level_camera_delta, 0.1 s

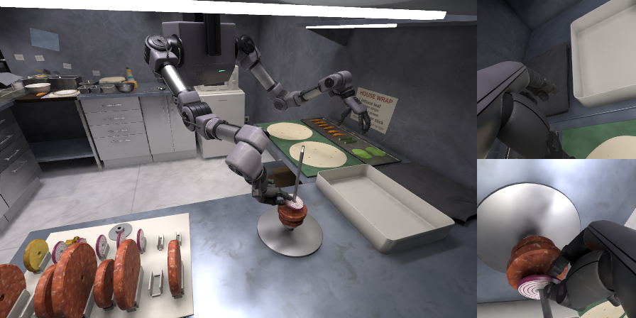R 154 453 541, 93 36 9, -37 84 39, 0, tips 15 38 125, 21 55 125, 5 46 63, -12 43 56, -28 40 51. L 526 382 970, 0 100 0, -63 0 78, 96, tips 15 12 123, 26 -105 124, 5 -106 125, -16 -106 122, -40 -102 103. Base. Camera 590, 0 50 87, 100 -1 0

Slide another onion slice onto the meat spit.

R500503501500500503500t500499500i500501500m500500500r500500500l500500500 L500500500500500500500 B500500500
